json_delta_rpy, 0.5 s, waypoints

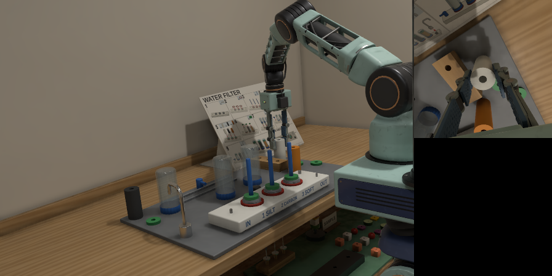R 597 -289 949, 0 0 -100, -27 -96 0, 40. Base. Camera -394 953 1353, 72 -66 -22, -69 -72 -11

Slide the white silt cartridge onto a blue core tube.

{"arm": {"position": {"x": -17.0, "y": 31.5, "z": 77.6}, "grip": 0.24}, "base": {"forward": -0.2, "left": 0.0, "turn_left": 0.0}}
